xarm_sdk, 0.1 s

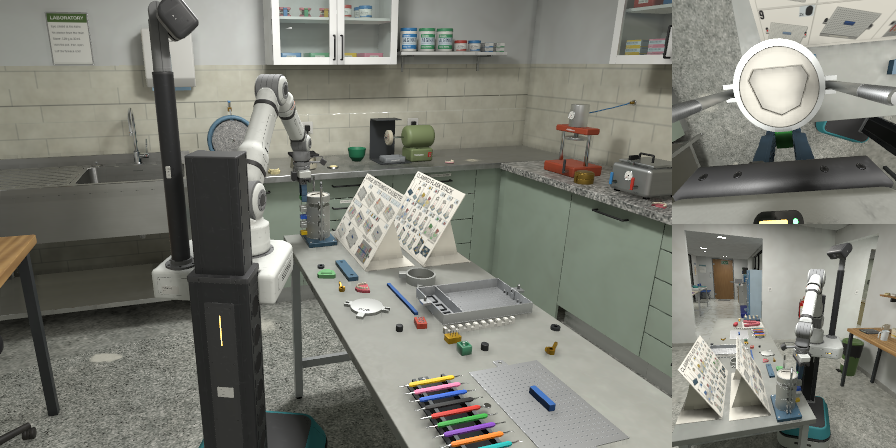R 626 -74 187, 0 -2 -100, -92 -39 0, 22. Base. Camera -1371 -449 713, 95 11 -30, 12 -99 0
arm.set_servo_cartesian([625.7, -73.7, 187.0, 179.7, -1.2, -67.2])
arm.set_gripper_position(168)
base.move(0.0, 0.0, 0.0)

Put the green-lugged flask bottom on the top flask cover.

arm.set_servo_cartesian([625.0, -74.1, 177.8, 179.8, -1.7, -67.2])
arm.set_gripper_position(0)
base.move(0.1, -0.1, 0.0)
